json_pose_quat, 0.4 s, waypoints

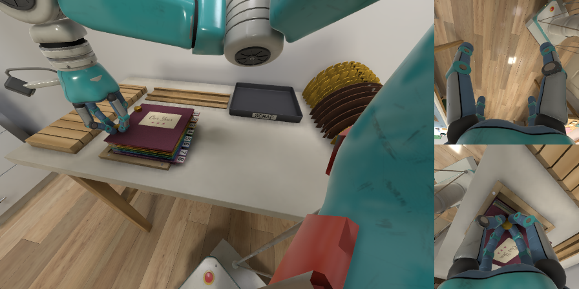R 475 -80 42, 1 0 -100, 43 -90 0, 12, tips 0 -12 123, 13 0 123, 0 13 124, -13 0 123. L 344 465 347, 0 1 -100, 0 -100 -1, 126, tips 0 73 123, 73 0 123, 0 -73 123, -73 0 123. Base. Head -45 46. Camera 134 -57 249, 49 -49 -72, -71 -71 0
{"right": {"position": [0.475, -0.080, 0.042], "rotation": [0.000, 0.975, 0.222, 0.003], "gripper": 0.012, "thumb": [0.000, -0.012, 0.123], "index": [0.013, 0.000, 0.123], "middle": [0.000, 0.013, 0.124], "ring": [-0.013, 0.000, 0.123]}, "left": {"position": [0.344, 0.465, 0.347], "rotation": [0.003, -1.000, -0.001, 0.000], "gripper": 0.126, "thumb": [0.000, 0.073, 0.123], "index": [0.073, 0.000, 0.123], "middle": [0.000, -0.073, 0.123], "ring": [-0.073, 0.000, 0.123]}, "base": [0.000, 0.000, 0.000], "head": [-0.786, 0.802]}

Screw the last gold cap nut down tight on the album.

{"right": {"position": [0.475, -0.079, 0.043], "rotation": [0.000, 0.999, -0.039, 0.003], "gripper": 0.000, "thumb": [-0.001, -0.004, 0.119], "index": [0.003, 0.001, 0.118], "middle": [-0.003, 0.001, 0.118], "ring": [-0.005, 0.001, 0.119]}, "head": [-0.784, 0.801]}
